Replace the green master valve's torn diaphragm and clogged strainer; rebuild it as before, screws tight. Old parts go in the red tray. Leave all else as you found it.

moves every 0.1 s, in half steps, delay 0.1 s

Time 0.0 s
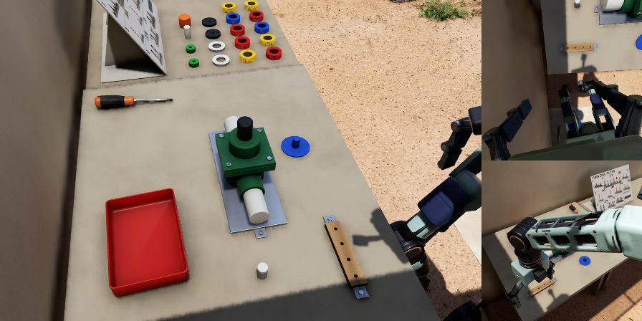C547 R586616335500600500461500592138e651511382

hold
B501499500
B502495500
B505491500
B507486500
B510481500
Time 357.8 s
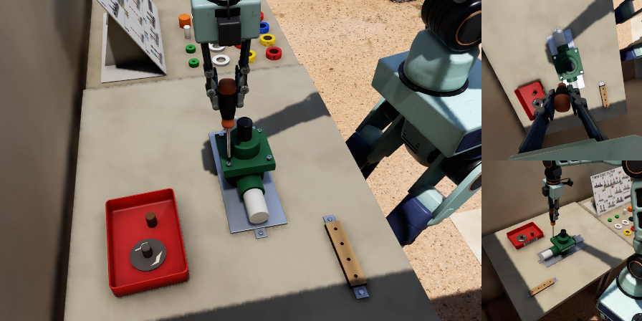C547 R495612390500600501597500525028e571519426

R498500498498388498500
R500500498498388498500
R500500498500390500500
R500500498500388500500e490502519
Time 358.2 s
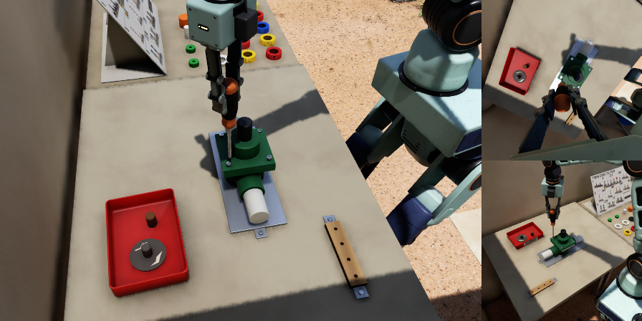C547 R495612389501600500547499588028e569519429

R502498498500388500500
R500498500500388498500
R502500498500388498500
R502500498498390498500
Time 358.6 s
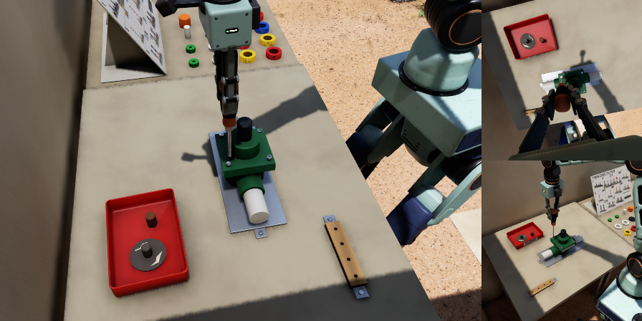C547 R495612389500600501476499597028e567520432

R502500500498390500500
R502500500500390500500
R502500500500388500500e489506522
R502500500500388498500
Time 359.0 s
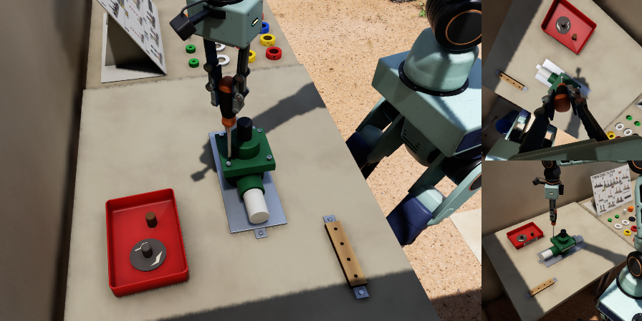C547 R495612389500600501408499538028e566520436

R502500502500390498500
R502498502500390500500
R502500502500388500500
R500500502500388500500e484512530
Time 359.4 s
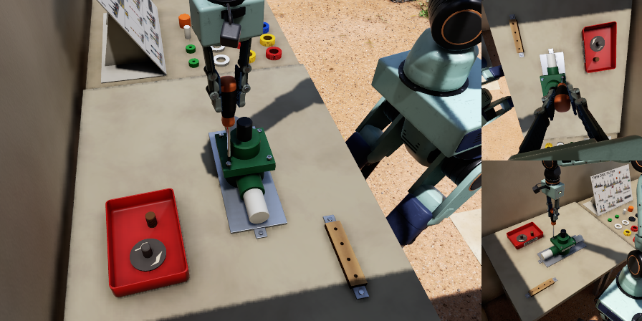C547 R496612389499600501410500457028e563522440

R500500502500390498500
R500500502498396498500
R500500500498434500500
hold
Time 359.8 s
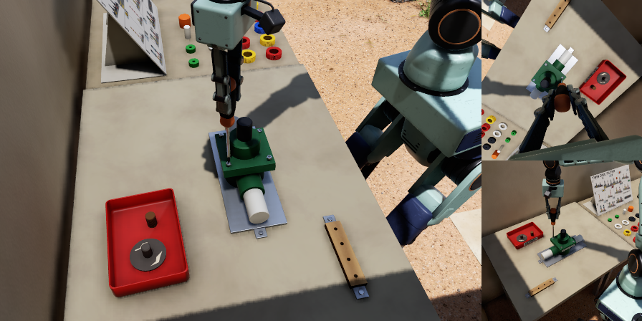C547 R496612389500600500465500406028e559525447

hold
R500498500500500500500
hold
hold
R498500502
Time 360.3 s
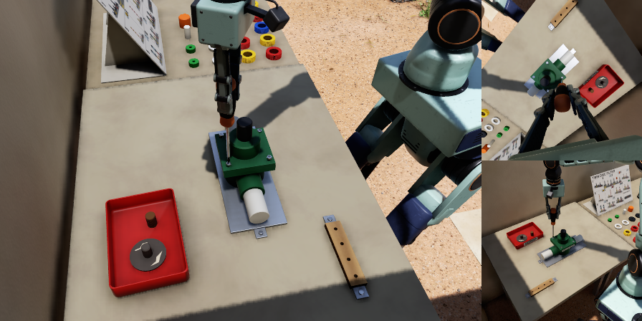C547 R496612389499600500469500405028e559525447

R498502502502500498500
R498510502
R500516500500506500500
R500510498500546502500
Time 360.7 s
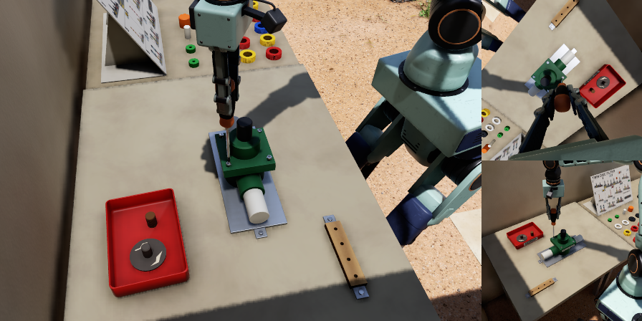C547 R495613390500600501469501405028e558526447

R500510498500588500500
R498510496500608500500
R498510498500614502500
R498510498500614502500e513492478
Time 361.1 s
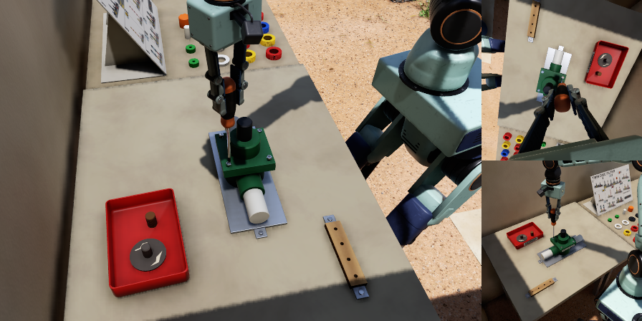C547 R496613389501600501419501441028e561524443

R498510498500612502500e510494481
R496510500500612500500
R496512500500614502500
R496512500502614502500
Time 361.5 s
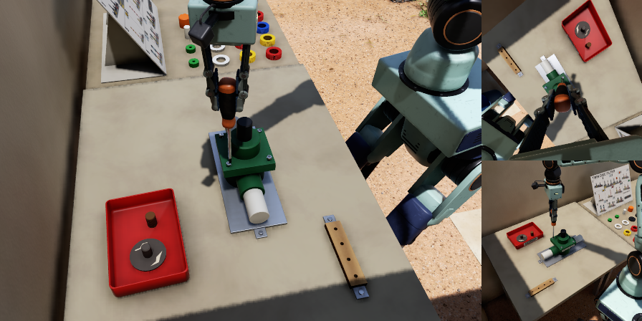C547 R495613389501600500401501510028e563522438

R496512500502614502500
R496512502502614502500
R498512504502612502500
R498512504502614500500
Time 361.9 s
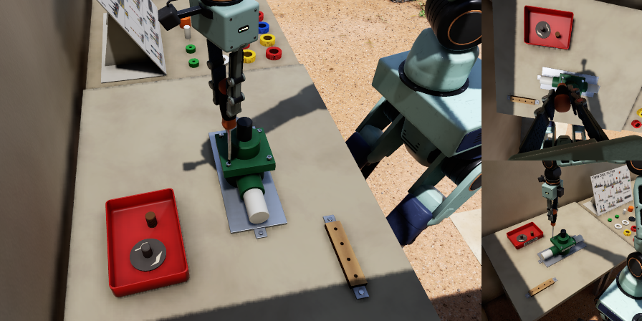C547 R495613389500600499450501587028e566520434

R498512504504612500500
R498512504504614500500e503498488
R500512504504614500500
R500512504502614500500
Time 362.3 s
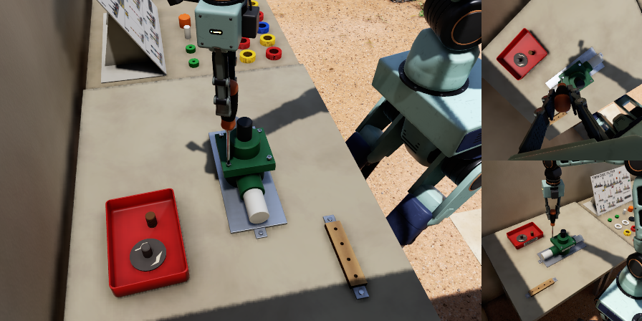C547 R494613389500600499530501595028e568519430

R502512504504614500500
R502512504504614500500
R502512504502612498500
R502512504502612498500
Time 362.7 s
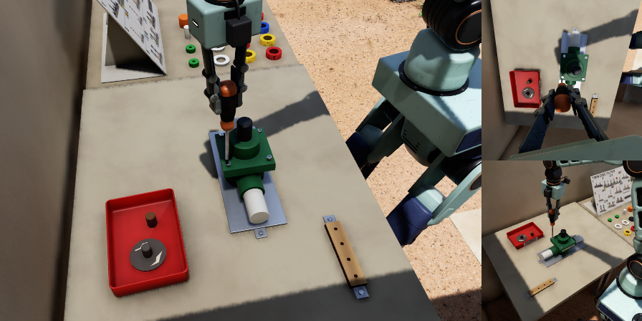C547 R495613389499600499591502541028e570518427

R502512502502612498500
R502512502502614498500
R502512500502606498500e499504490
R502512500502568498500
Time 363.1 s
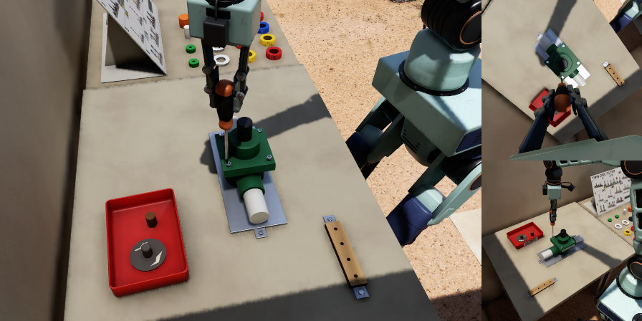C547 R495613390499600500592501461028e572518424

hold
hold
hold
R502498502
R502488502
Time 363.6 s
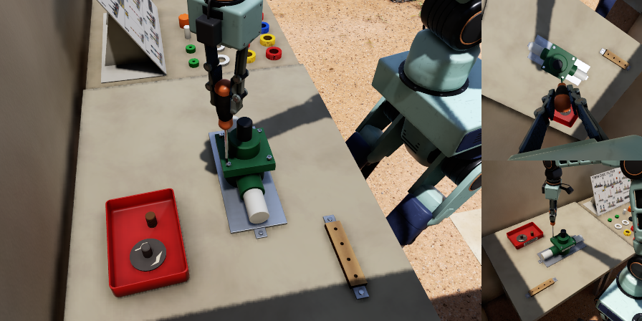C547 R495613390499600500583501444028e572518424

R500484502
hold
hold
hold
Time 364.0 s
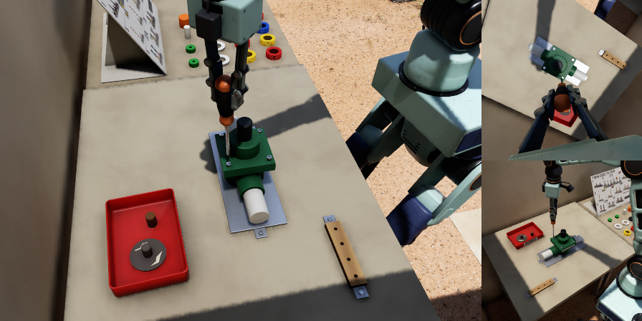C547 R495611390500600500583500443028e572518424

R500500498500456500500
R498498496500410500500
R496498497500392500500
R498500498500390500500
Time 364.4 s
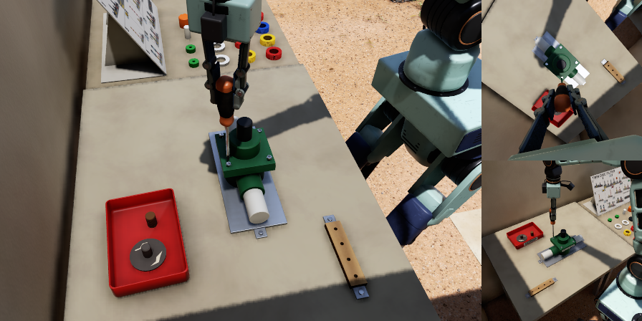C547 R495611390499600501596501473028e572518425

R498500500500390500500
R498500498500388498500
R498500498500388498500
R498500498500390498500
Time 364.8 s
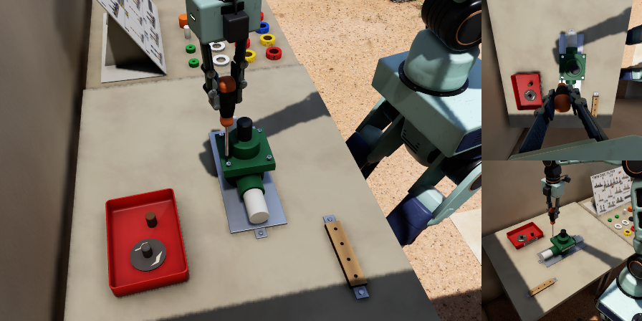C547 R494611389499600500585500553028e570519427

R500500498500390498500e488504520
R500500498500390500500
R500500498498388500500
R502500498498388498500
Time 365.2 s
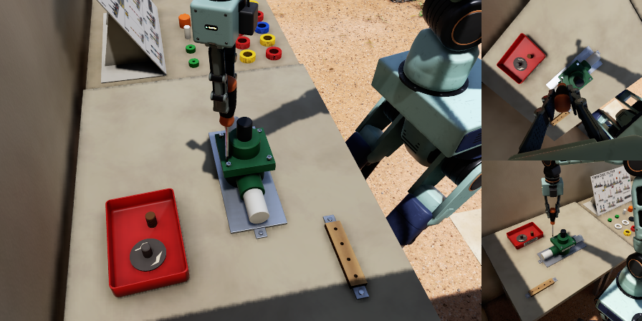C547 R494611389500600501518500598028e568519430

R502500498500388498500
R502500498500390500500
R502500498500388500500
R502500500500388500500e487506522
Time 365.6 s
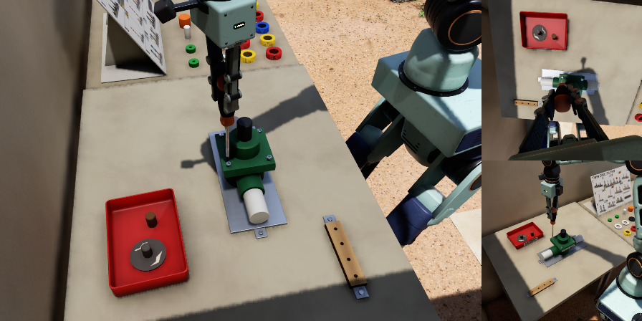C547 R494611388500600500440500580028e566520433

R500498500500390500500
R502498500500390500500
R504500500500388500500
R504500502500388498500
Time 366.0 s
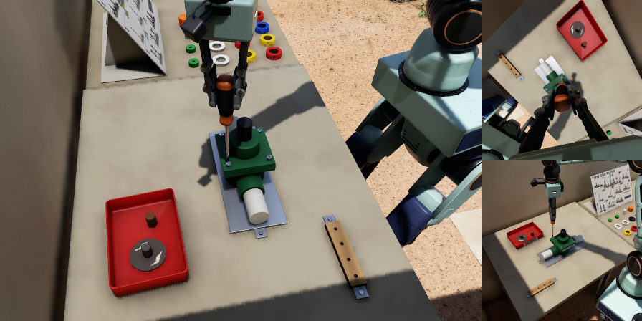C547 R494611388500600500402500519028e564521437

R502500502500390498500
R500500500500390500500
R502500502500388500500e484512530
R502500504500394500500
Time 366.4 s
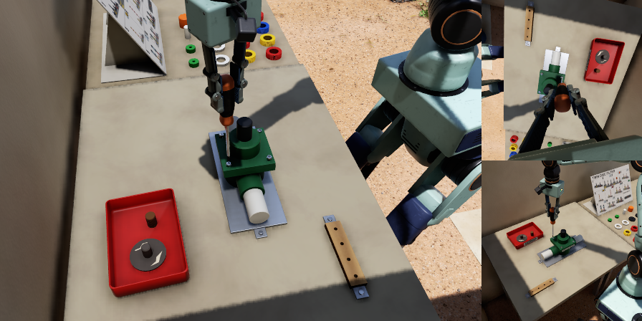C547 R495611388500600501420501440028e562523442

R498500502498434500500
hold
R500498500
R500498500500500500500
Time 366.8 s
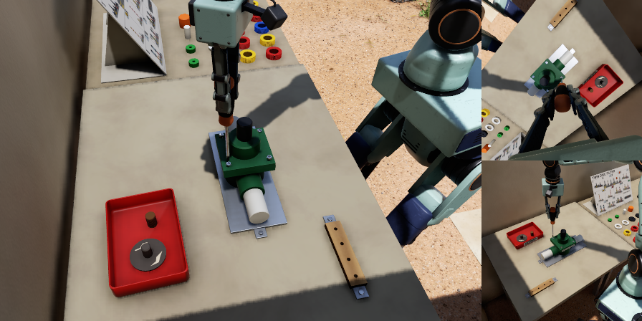C547 R495611389500600500469500405028e559525446

hold
R500500500
R500506502
R500512504502498500500
R500516502
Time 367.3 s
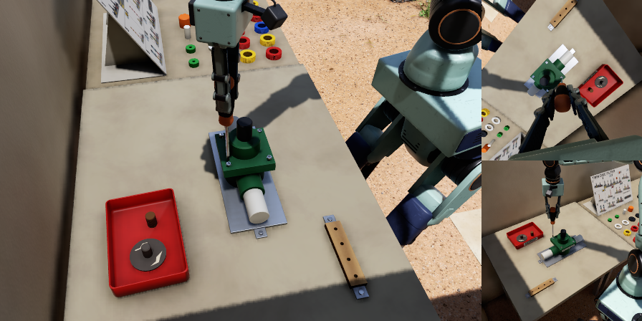C547 R495611389500600500469500405028e559525446

R502516500500508500500
R502512500500546500500
R500506502500588500500
R500506502500608498500
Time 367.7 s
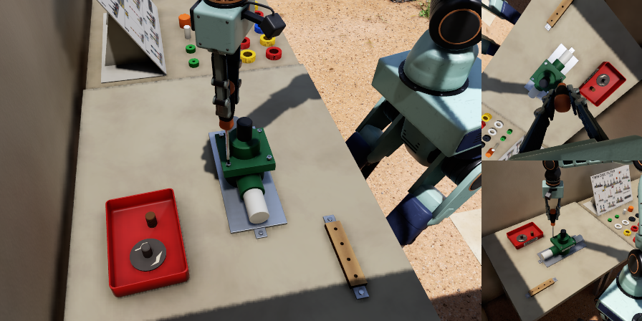C547 R495614389499600500457500410028e560524445

R500506500502612498500
R500508500502614500500
R500506500502614500500
R500506502502612500500e508496483
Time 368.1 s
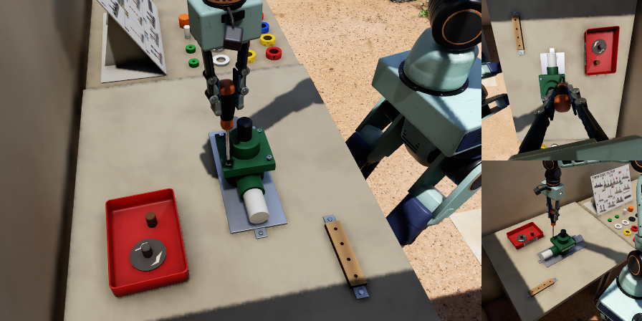C547 R495614389500600500405500470028e563522439

R500506500502612498500
R500506502500612498500
R500506502500612500500
R502506500502612500500
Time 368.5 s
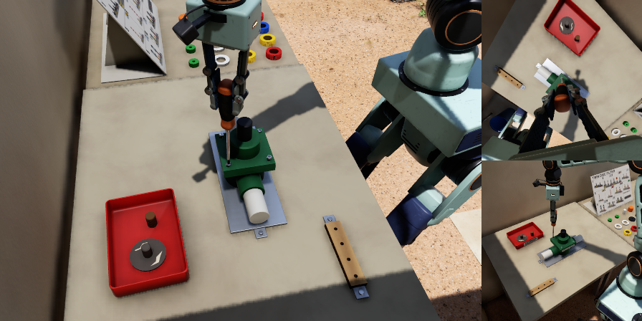C547 R495614389500600500414500550028e566520436

R500506500502614498500
R500506502500614498500
R502506502500612500500
R502506500502612500500
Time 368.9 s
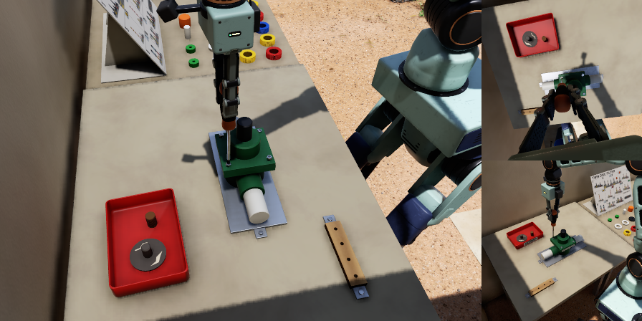C547 R495614389499600500480500598028e568519431

R500506500502612500500
R500506502500612500500e501500490
R500506502500612500500
R500506502500614500500
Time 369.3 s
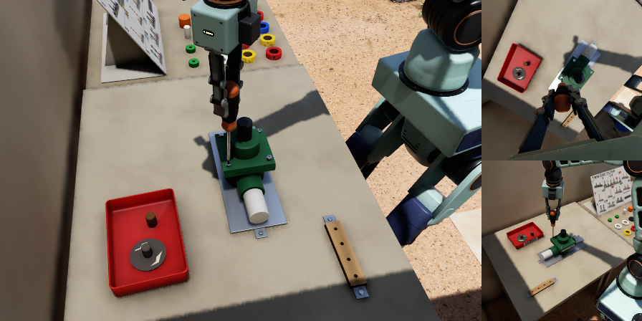C547 R495614389499600500549500587028e570519428

R502506500502612500500
R502506500502612500500
R502506500502612500500
R500506502502612500500
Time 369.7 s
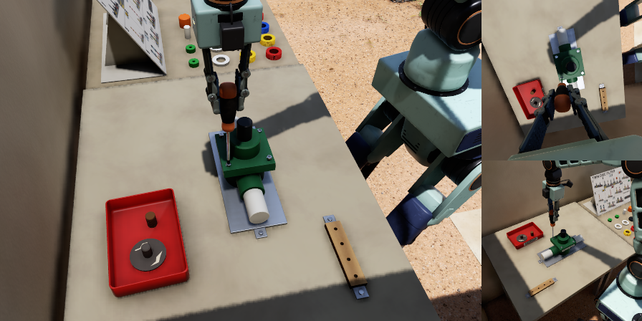C547 R495614389499600500599501510028e571518425

R500506502502604500500
R500506502502564500500
R500506502502524500500
hold
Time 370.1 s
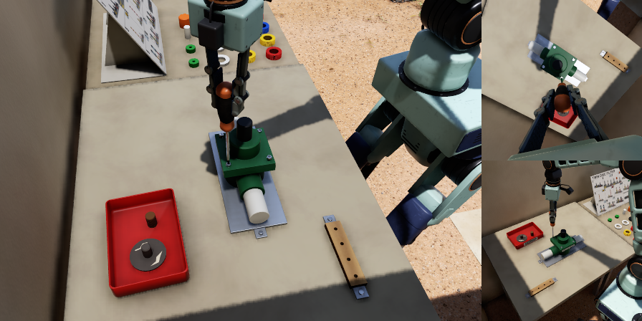C547 R495614389499600500583501445028e572518422

hold
R500498502
R500490502502492500500
R500488502502454500500
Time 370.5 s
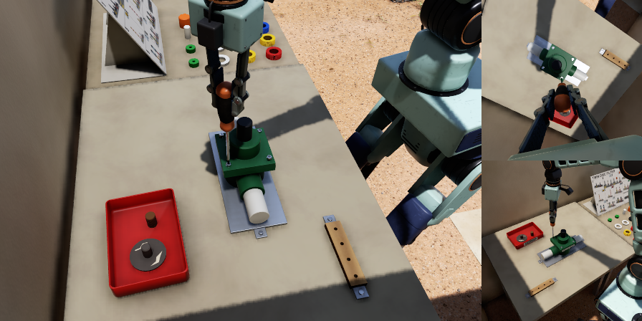C547 R495614389499600500582501443028e573518422

R500492502500412498500
R498498500500394498500e490500519
R498500500500390498500
R498500500500388500500
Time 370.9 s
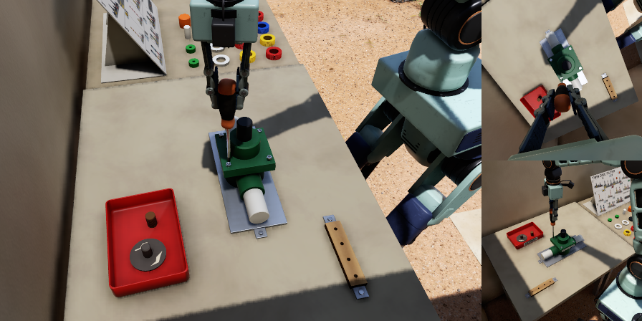C547 R495612390499600501600501504028e572518425

R500500498498390500500
R500500498500388498500
R498500500500388498500
R498500498500388498500
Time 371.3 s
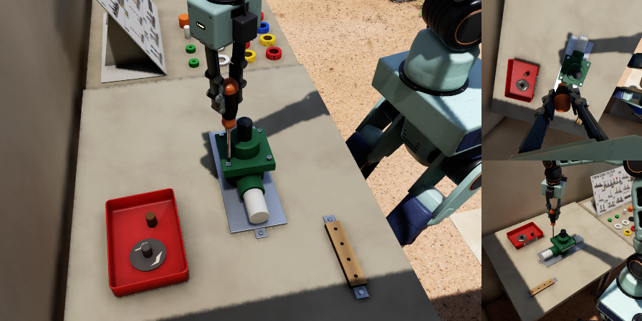C547 R495612390499600501564500577028e570518427

R500498498500388500500
R500498498500388500500
R500500498500388498500
R500500498500390498500e488506520
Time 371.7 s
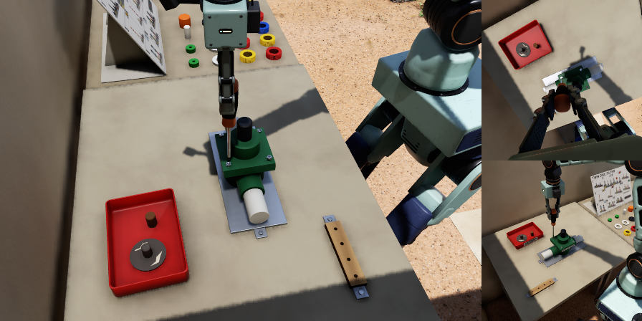C547 R495612389499600500486500599028e569519430

R502500498498388498500
R502500500498390500500
R502500500500390500500
R502500500500388500500
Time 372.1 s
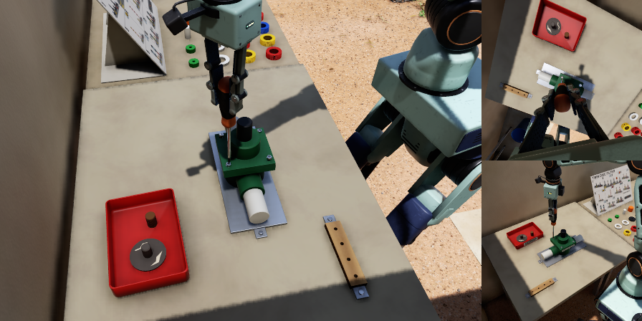C547 R495612389500600500418500557028e567520434

R502500500500388498500
R500500500500390500500e485508524
R500498500500390500500
R502498502500388500500
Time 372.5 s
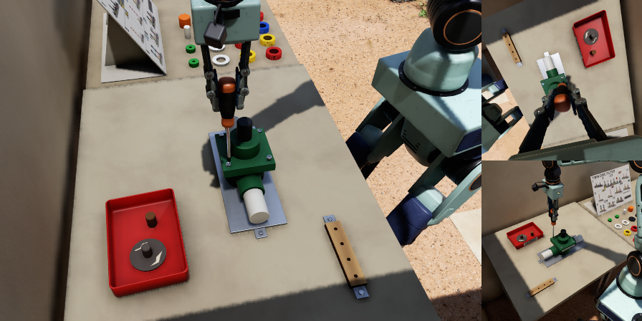C547 R495612389500600500403500476028e564521438

R502500500500388500500
R502500500500388500500
R500500502500396498500
R500500502500436498500
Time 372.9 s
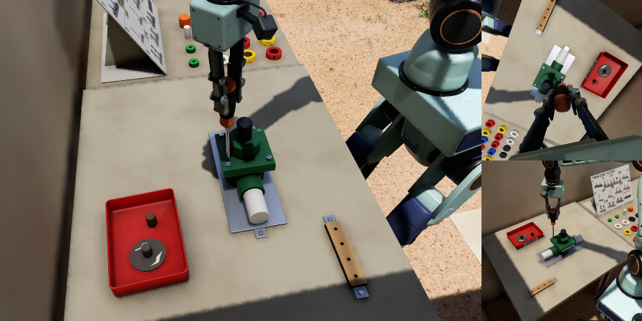C547 R496612389500600501444500417028e562523443

hold
hold
R500500500500500500500
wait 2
R500508500
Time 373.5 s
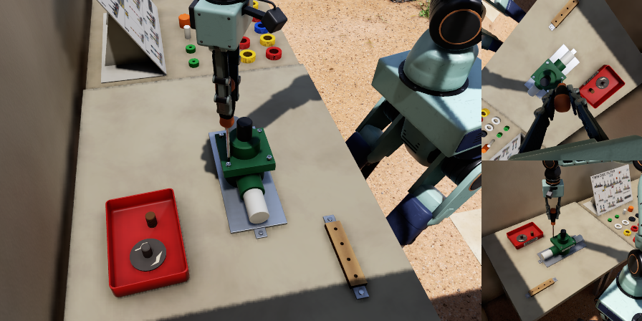C547 R495612389500600501470501405028e560524445

R500516500498508502500
R498514500498546502500
R500506500500588500500e508494483
R498508498502608500500
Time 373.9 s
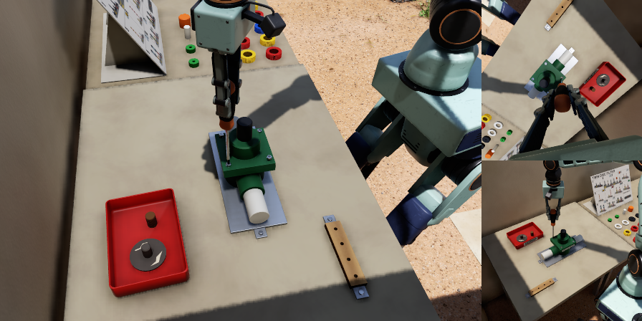C547 R495614389499600500456499410028e561524444

R498506498502612500500
R498506500502614500500
R498506500502612500500
R498506502502612500500
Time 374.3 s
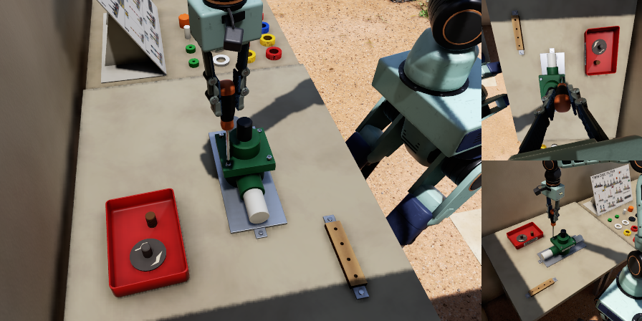C547 R495614389500600500405500470028e563522439

R500506502502612500500
R500506502502614500500
R500506502502612500500e504498485
R500506502502612500500
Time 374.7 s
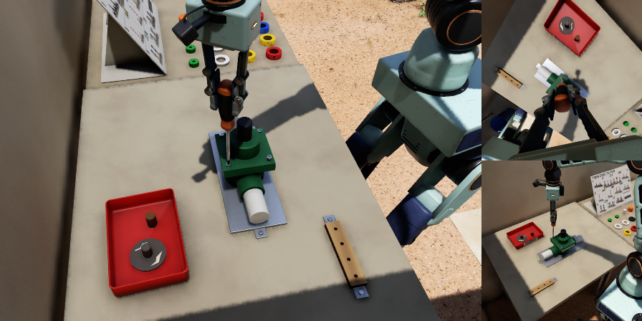C547 R495614389500600500414500550028e566520434

R500506502502614500500
R500506502502612500500
R500506502502612500500
R500506504500612500500
